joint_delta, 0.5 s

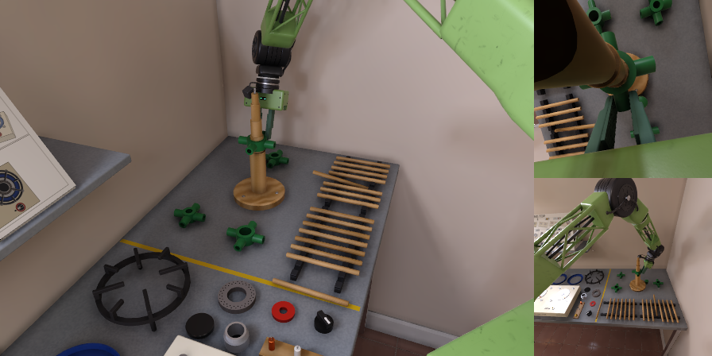R joints 0 60 81 18 54 -146, 946 53 163, -24 25 -94, 73 68 0, 21. Torso joints 871. Base. Camera 24 465 688, 76 -35 -54, -43 -90 -3

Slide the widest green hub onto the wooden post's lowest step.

R500506499501496498479 B500500500
